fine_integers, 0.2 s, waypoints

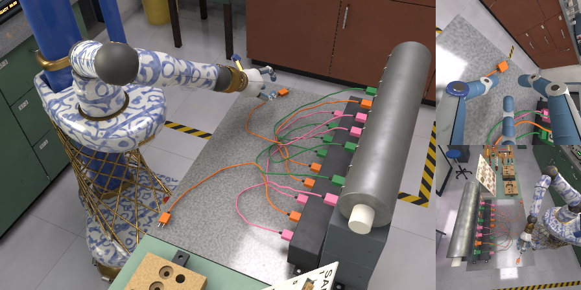R 353 434 882, -3 81 -58, 86 32 40, 34, tips 0 -25 147, 22 13 147, -22 13 146. Base. Camera 1103 -331 1754, -55 40 -73, 64 77 -6
35256,43388,88238,-11928,-21314,-10709,3436,0,-2523,14661,2178,1278,14690,-2165,1262,14650,0,0,0

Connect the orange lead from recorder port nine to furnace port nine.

34563,44479,86002,-11455,-21524,-10420,3451,0,-2534,14662,2189,1276,14697,-2146,1256,14624,-1,-3,-1
